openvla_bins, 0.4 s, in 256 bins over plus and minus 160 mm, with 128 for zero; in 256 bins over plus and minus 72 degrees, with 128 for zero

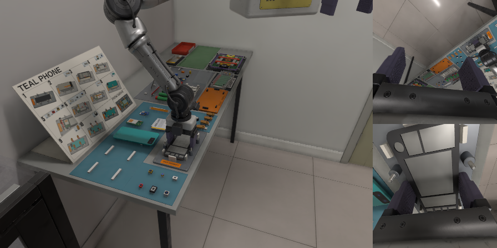R -17 60 945, 0 83 56, 94 19 -29, 76. L 384 -278 626, 0 83 56, -97 13 -20, 94. Base. Camera 1413, 0 -83 -56

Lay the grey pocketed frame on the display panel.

128 129 129 128 128 128 191 128 128 128 128 128 128 255 128 128 128
